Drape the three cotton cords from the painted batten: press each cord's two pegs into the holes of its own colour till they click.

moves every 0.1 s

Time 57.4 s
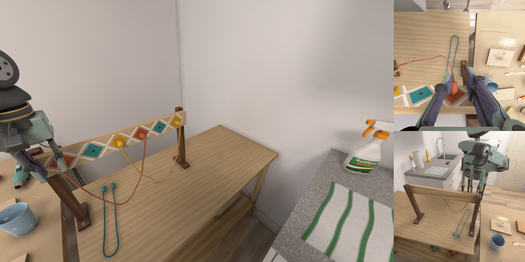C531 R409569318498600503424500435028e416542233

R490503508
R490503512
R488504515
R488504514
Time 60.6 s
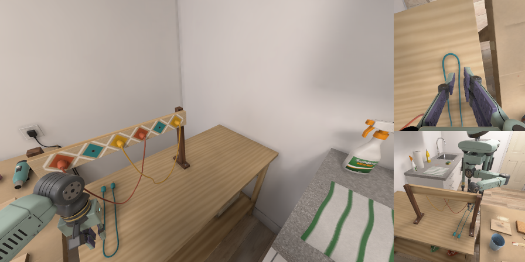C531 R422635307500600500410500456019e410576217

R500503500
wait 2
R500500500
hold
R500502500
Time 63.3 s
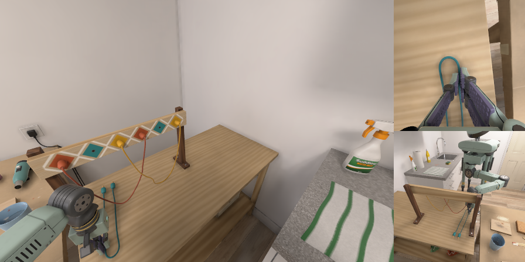C531 R426646305501600498412500453003e409582217

R541490486493489496500
R544489485492488495500
R547489485492488495500
R549490487493488495500
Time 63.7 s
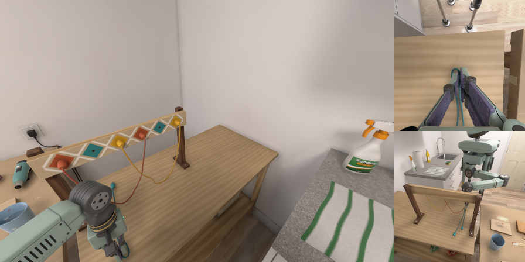C531 R444641299508599488421499439003e408578221

R550491492493489496500
R551493497494489496500
R550496503495490497500
R549498507496491498500
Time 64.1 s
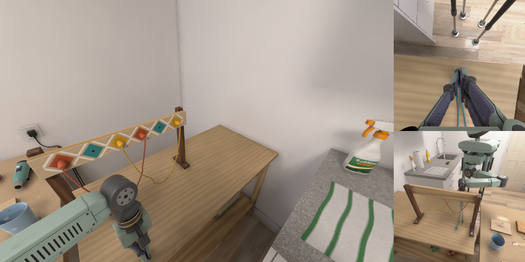C531 R465639298514597482431497428003e406576232

R551498509497492499500
R551498510497492499500
R549498510497492499500
R550499511497492499500
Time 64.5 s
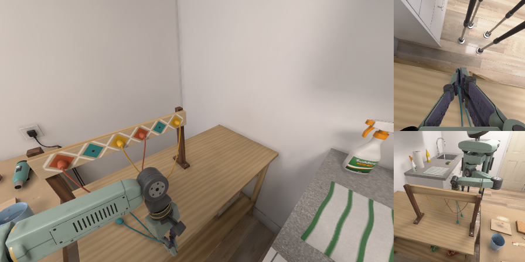C531 R486638302516596479439493421003e407574254

R549499513498492499500
R547499517500491500500
R544500522502490502500
R542501528504490504500
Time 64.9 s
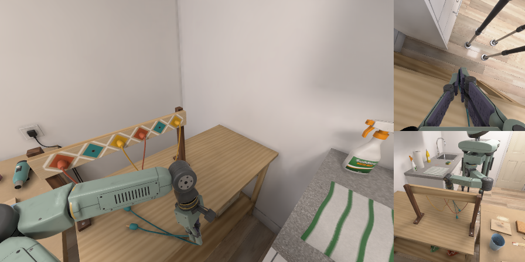C531 R505638310516597481450492414003e413571278

R538502533506491505500
R536502537508491507500
R534502538509490508500
R534502539508489508500
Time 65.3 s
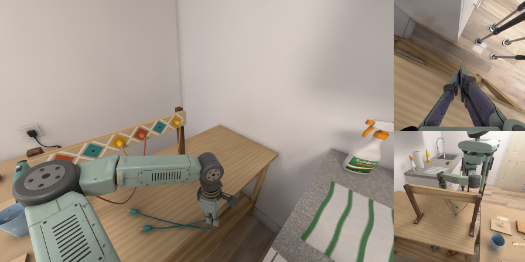C531 R520639325508599493463496407003e428565300

R532503540507489507500
R529504542505488506500
R525507544504486504500
R521509545503485502500
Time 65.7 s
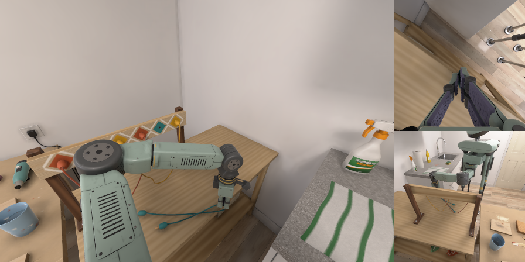C531 R532641342501600499482499402003e445562315

R517510542502486501500
R513509537501487500500
R510508530501490500500
R507506522501493500500
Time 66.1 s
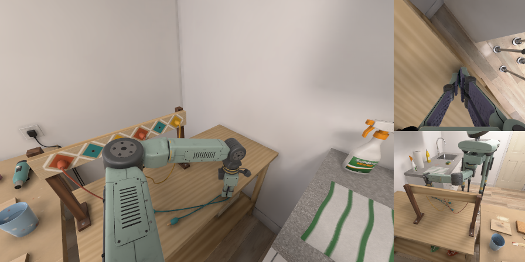C531 R538645356500600500498500400003e455565322

R503503512501496500500
hold
hold
hold
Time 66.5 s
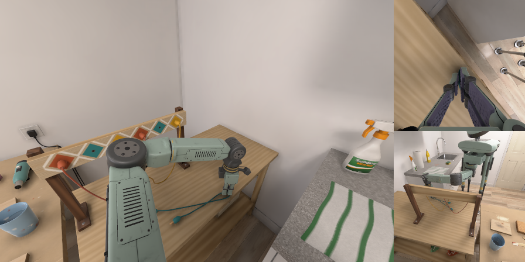C531 R538645358500600500501500400003e457566323

hold
hold
R500500500500500500517
hold
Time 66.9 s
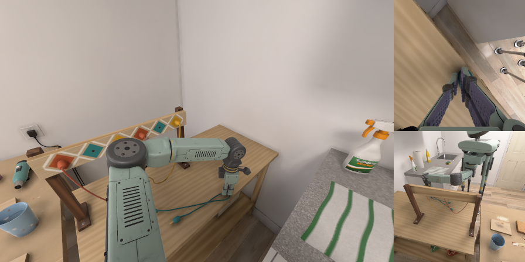C531 R538645358500600500501500400006e457566323

hold
hold
hold
hold
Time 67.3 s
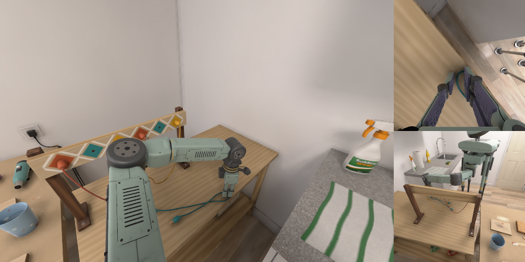C531 R538645358500600500501500400020e457566323

hold
hold
hold
hold
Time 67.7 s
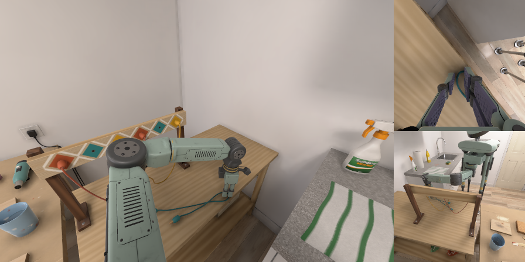C531 R538645358500600500501500400020e457566323

hold
hold
hold
hold
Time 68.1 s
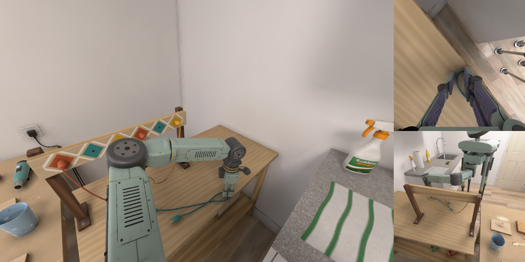C531 R538645358500600500501500400020e457566323

hold
hold
hold
hold
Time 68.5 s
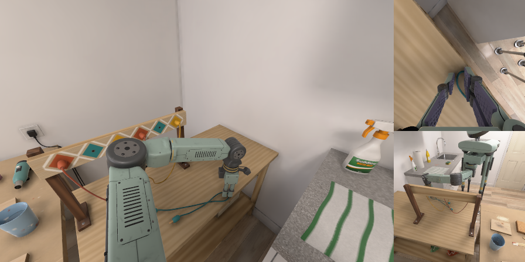C531 R538645358500600500501500400020e457566323

hold
R500484500500500500504
R497469499500500500507
R484464496500499500500
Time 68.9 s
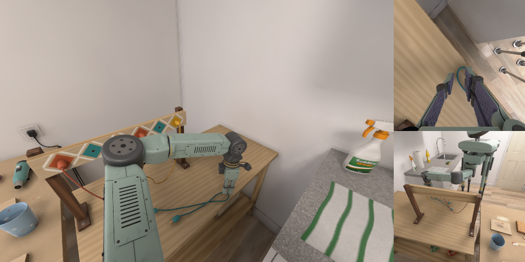C531 R537637358500600501501501400027e456563322

R468470492
R453480488499498501500
R443489485499497501500
R439496484500496501500
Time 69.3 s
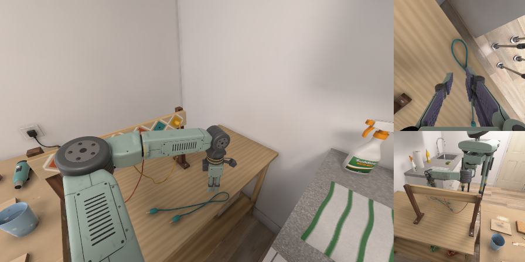C531 R520630354499600500504500400027e442557311

R438498484500497501500
R439500484499497501500
R439502484499497501500
R439504484499497501500
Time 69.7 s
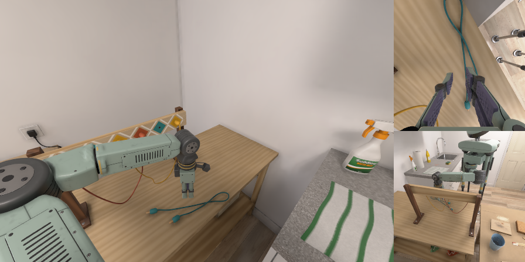C531 R491629346499600500509500400027e424556291

R441506484500497501500
R445508485500497501500
R452508487499497501500
R460508490
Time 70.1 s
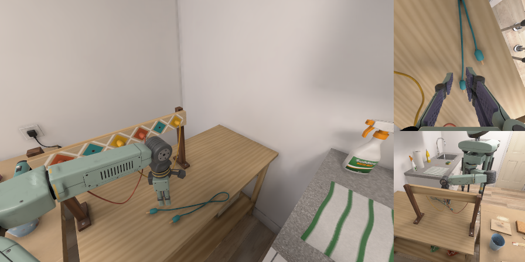C531 R469633340498600500513500401027e414558273

R468506492499498501500
R480504495
R488502497
R494501498
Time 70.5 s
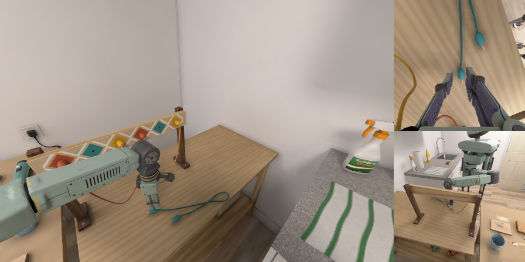C531 R461634338498600499514500401027e412559265

R497500499
R499500500
hold
hold
R501510498500493500500
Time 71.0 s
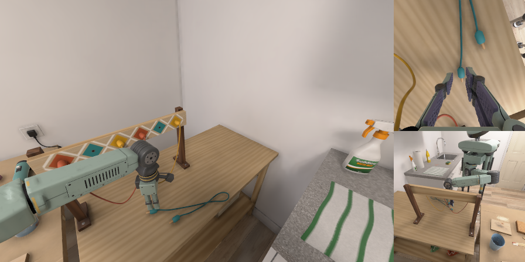C531 R460634338497600499514500401027e411559265

R502519497500487500500
R501524497500489500500
R500521499501495500500
R500516500
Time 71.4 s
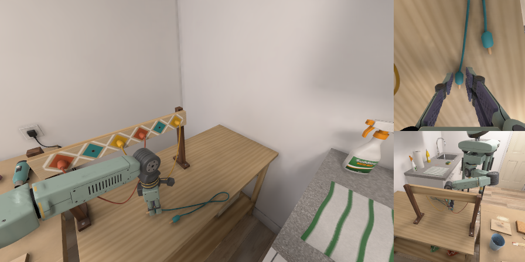C531 R461643337497600499527500404027e411562266

R500509500
R500504500
R500502500
R500501500
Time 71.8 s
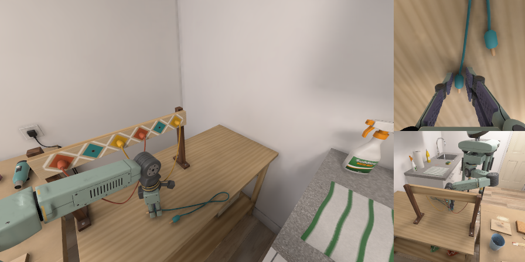C531 R461645337497600500528500404027e411564266

R500501500500500500473
hold
hold
hold
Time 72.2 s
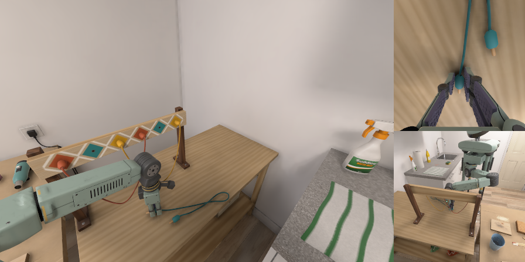C531 R461646337497600500528500404019e411564266

hold
hold
hold
hold
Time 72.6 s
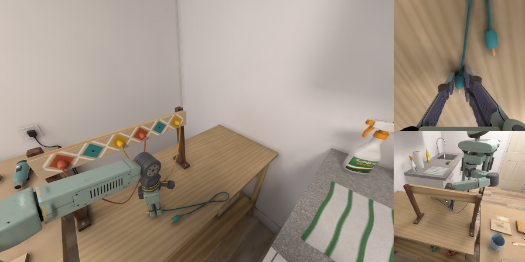C531 R461646337497600500528500404018e411564266

R500484500
R499467499500501500500
R496454497500506500500
R491450494499512500500e501483483
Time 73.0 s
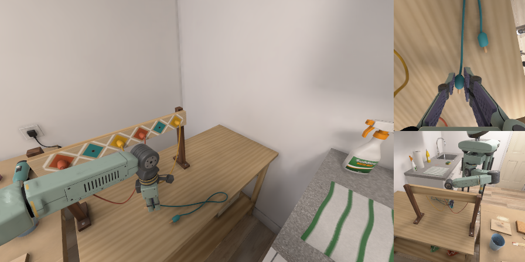C531 R460637337497600500526501403018e411558263

R485447491499519500500
R480446488499526500500
R478446486499530500500
R477446485499532500500
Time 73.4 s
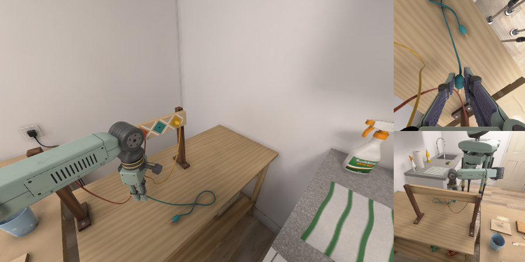C531 R453611332497600501490500401018e411553252

R476445484500532500500
R476445484500532500500
R476446485499532500500
R476448488499531500500
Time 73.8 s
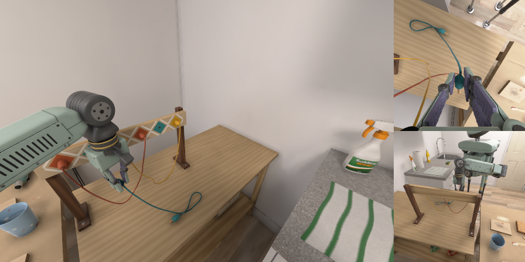C531 R443588325498600502446501416018e411551243

R474455497499526500500e507482495
R473464507499519501500e509479502
R475476515499511501500e506486512
R480488518
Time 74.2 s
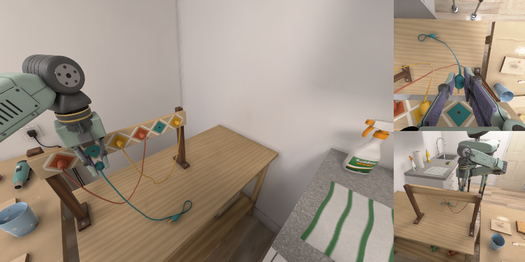C531 R432572327499600502424500434018e414545245

R485494515
R491497510
R496499505
R498500503
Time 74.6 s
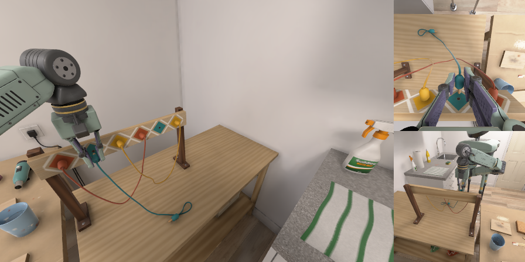C531 R428571331498600501424500435018e414545249

R499500501501500500500
hold
hold
hold
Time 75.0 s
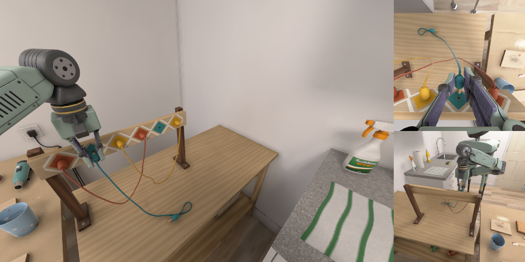C531 R427571332498600502424500435018e414545249

hold
R497500504
R494500508
R492500511
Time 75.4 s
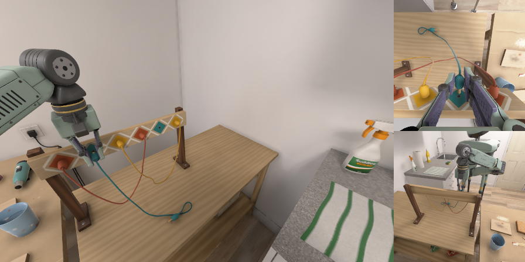C531 R426571333499600502424500435018e414545250

R492500510
R492500509
R493500508
R494500507
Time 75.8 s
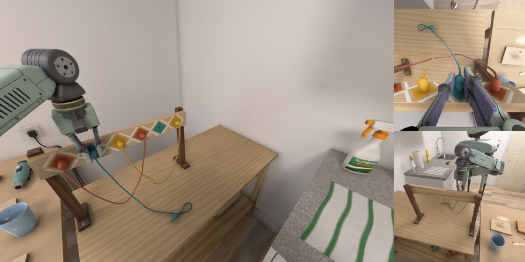C531 R423571337499600501424500435018e414545254

R496500505501500501510
R497500504501500501509
hold
hold
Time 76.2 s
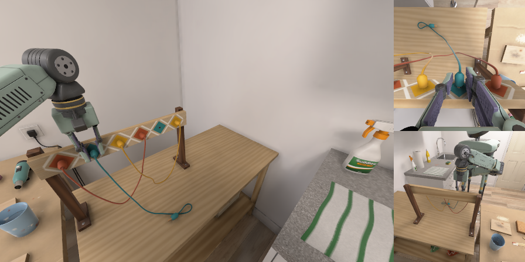C531 R423571338499600501424500435027e415545254

R501499499
R504498495
R508496489
R506494483
